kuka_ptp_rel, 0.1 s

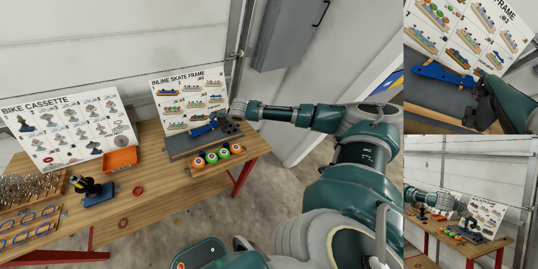R joints 91 72 -108 107 52 -50 60, 554 -323 66, 0 1 -100, 99 -15 0, 16, tips 17 25 107, 17 69 108, 6 44 74, -10 40 66, -22 39 60. Torso joints 706. Base. Head -23 48. Camera 126 -36 576, 62 -26 -74, -39 -92 0

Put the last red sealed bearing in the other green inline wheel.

PTP_REL {A1 -0.34, A2 -2.33, A3 0.08, A4 -2.94, A5 -0.81, A6 -3.28, A7 5.84}
GRIP(16.4)
